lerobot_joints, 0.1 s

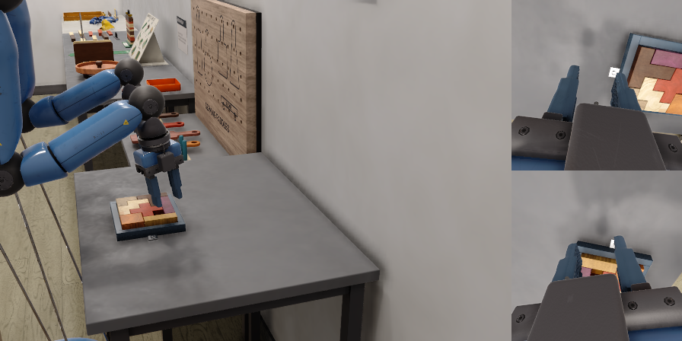R joints -4 -12 129 0 -109 75, 369 -193 129, 14 1 -99, -93 -33 -13, 42. L joints -17 -10 128 0 -110 17, 368 126 129, 13 -4 -99, 0 -100 4, 42. Torso joints 736. Base. Camera 192 -1384 653, 29 89 -36, 95 -31 0
{"right_j1.pos": -4.3, "right_j2.pos": -12.2, "right_j3.pos": 129.3, "right_j4.pos": 0.2, "right_j5.pos": -109.3, "right_j6.pos": 75.0, "right_grip.pos": 45, "left_j1.pos": -17.2, "left_j2.pos": -10.2, "left_j3.pos": 127.5, "left_j4.pos": 0.1, "left_j5.pos": -109.6, "left_j6.pos": 17.1, "left_grip.pos": 45, "t1.pos": 736.4, "forward.pos": 0.0, "left.pos": 0.0, "turn_left.pos": 0.0}

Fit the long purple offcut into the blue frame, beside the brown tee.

{"done": true}
